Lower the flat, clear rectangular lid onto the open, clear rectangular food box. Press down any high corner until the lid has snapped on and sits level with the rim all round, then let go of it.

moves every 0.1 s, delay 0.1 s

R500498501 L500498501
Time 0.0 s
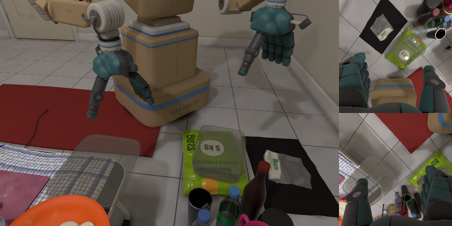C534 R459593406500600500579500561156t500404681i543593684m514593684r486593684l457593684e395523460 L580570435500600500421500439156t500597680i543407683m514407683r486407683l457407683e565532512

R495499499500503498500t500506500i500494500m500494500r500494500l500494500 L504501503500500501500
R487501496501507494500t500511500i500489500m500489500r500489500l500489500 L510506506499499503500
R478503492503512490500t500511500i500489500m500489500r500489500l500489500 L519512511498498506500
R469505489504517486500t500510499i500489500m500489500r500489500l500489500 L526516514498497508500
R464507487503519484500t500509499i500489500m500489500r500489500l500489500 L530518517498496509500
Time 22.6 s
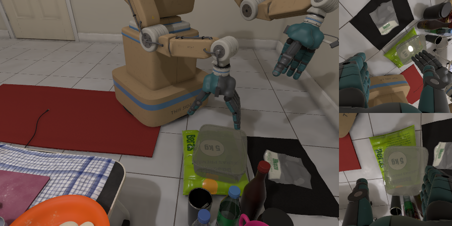C534 R546623433500600500596500473156t500403680i543593683m514593683r486593683l457593683e483563487 L614587457467594488439469427156t500597680i543407683m514407683r486407683l457407683e598541538

hold
hold
hold
hold
hold
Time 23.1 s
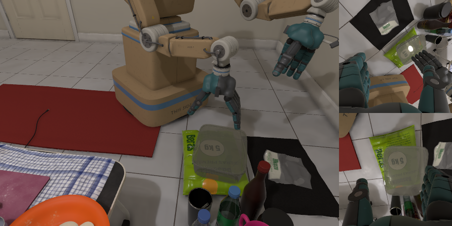C534 R546623433500600500596500473156t500403680i543593683m514593683r486593683l457593683e483563487 L614587457467594488439469427156t500597680i543407683m514407683r486407683l457407683e598541538

done
